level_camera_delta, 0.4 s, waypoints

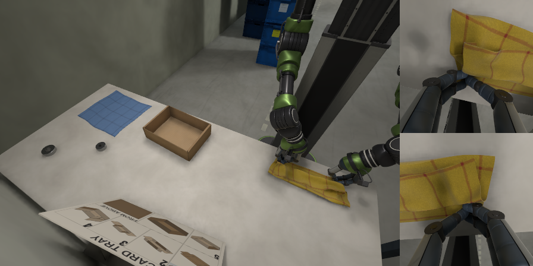R 349 676 426, 0 100 1, -88 0 48, 0, tips 0 -4 145, 12 2 146, -12 1 146. L 533 677 335, 0 100 0, -95 0 30, 0, tips 0 7 143, 12 -6 144, -12 -6 145. Base. Camera 693, -1 76 66, 100 2 0

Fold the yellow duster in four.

R500492499499500500500t500513493i500491496m500491496 L499493499500502500501t500493497i500504498m500505498 B500500500
